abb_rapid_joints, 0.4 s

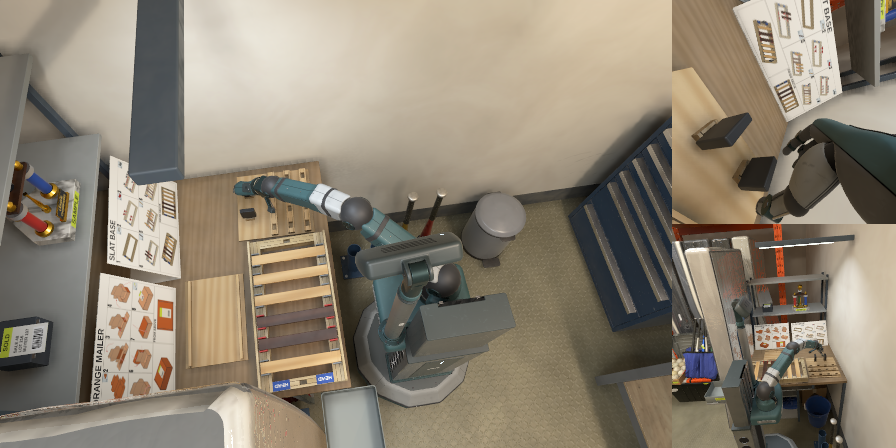R joints -51 58 61 12 -39, 568 606 110, 49 -1 -87, 15 99 8, 45, tips 15 5 124, 15 88 126, 7 43 74. Torso joints 593. Base. Camera -307 342 1640, 40 -3 -91, -15 -99 -3
MoveAbsJ [-50.7,57.8,60.6,12.1,-39.4], vmax, fine, tool0;
g_MoveTo 45.5;
Set_thumb [15.0,5.2,124.3];
Set_index [15.0,88.0,125.6];
Set_middle [6.6,43.4,74.1];
Set_torso [592.7];
Set_base [0.0,0.0,0.0];

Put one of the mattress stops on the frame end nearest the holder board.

MoveAbsJ [-50.4,64.5,49.7,16.3,-49.8], vmax, fine, tool0;
g_MoveTo 44.9;
Set_thumb [14.4,5.5,124.2];
Set_index [15.0,88.2,125.6];
Set_middle [6.6,43.4,74.3];
Set_base [0.1,0.0,0.0];
